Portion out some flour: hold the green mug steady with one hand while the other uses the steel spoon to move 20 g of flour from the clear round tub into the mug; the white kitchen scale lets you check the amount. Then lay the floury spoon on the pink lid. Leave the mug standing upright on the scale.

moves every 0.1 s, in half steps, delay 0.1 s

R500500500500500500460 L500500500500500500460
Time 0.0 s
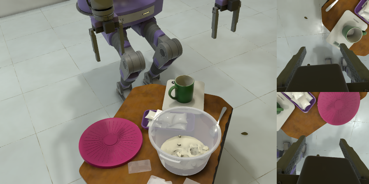C540 R462642469500600500411500454080e446535561 L567646502500600500411500454080e532542591

R503502499499498497460 L499504497497502501460
R506508501498494495460 L499512493493506501460
R514516503498486492468 L501522487488510500468
R523522504496478486500 L503534479482516499500
R528528504494472483500 L502544471475520500500
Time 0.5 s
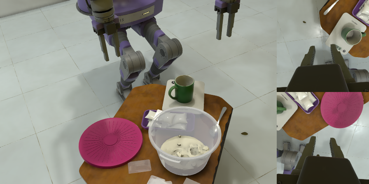C540 R464645470505600499415504448029e446535561 L567650500500600494409497459032e532542591

R529532505493470480500 L502548469472522500500
R530532503493470480500 L500550468472522500500
R530532503493470480500 L500550468472522500500
R531530506493470480500 L502548469472524500500
R531530506493470480500 L502546469472524500500
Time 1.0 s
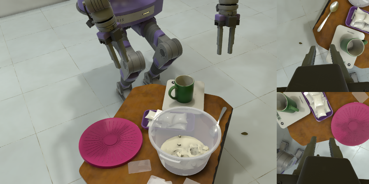C540 R473653471524597496434513426029e446536558 L567663492496595469402489481032e535545588

R531530506493470480500 L502548469472522500500
R531532506494470478500 L500548468472522500500
R530530508494470478500 L499546469472524500500
R530530508495470481500 L499546469472524500500
R530530508495470481500 L499546469472522500500
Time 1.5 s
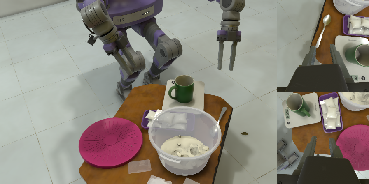C540 R481661473543590500461518410029e446540551 L568676483486584447401488506032e541554581

R530530508493470480500 L498546471472522500500
R527530509493470480500 L500546472472524500500
R527530509493470480500 L500546472472524500500
R530530508495470481500 L498546471472522500500
R530530508495470481500 L498546471472522500500
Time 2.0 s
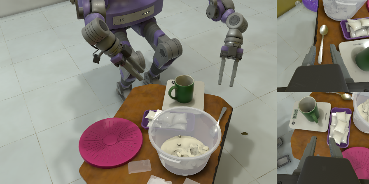C540 R489670475558581509492517402029e447548541 L567689475473568432405492530032e549570573

R529530510493470480500 L498550476475522500500
R527530509494470478500 L499554481479518500500
R527530509494470478500 L499560486484512500500
R526530510493470480500 L499568493491508500500
R528530511495470481500 L499560497497504501500
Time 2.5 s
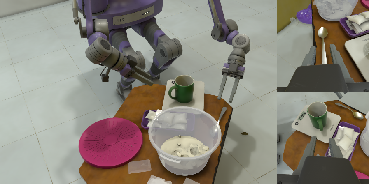C540 R497678478568570522522509403029e448560530 L567704470462554425411500545032e556591567

R528530511495470481500 L500542500
R528534511494476485500 L500524500
R530542512497484489500 L500510500
R533546514498490495500
R534550517
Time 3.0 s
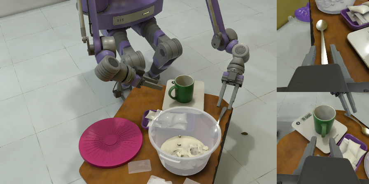C540 R505688481571562534543501410029e451573522 L567712470461553425411500546032e558602565

R529542514
R520528509
R509516505
hold
hold
